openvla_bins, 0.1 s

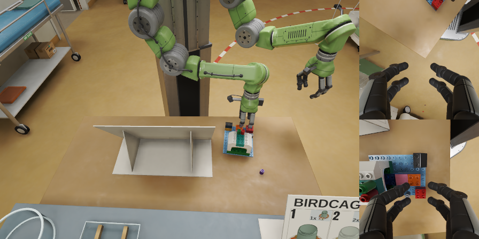R 295 6 966, 7 69 72, 19 -72 67, 36, tips 18 -26 146, 18 26 146, -18 26 147, -18 -27 146. L 535 -122 885, 7 68 73, -46 -63 63, 45, tips 18 31 147, 18 -30 147, -18 -31 146, -18 31 146. Base. Camera 802, -7 -68 -73

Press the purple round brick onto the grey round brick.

107 127 129 128 128 128 74 128 128 128 128 128 128 128 128 128 128 128 128 117 145 124 129 133 134 92 128 128 128 128 128 128 128 128 128 128 128 128 128 128 128
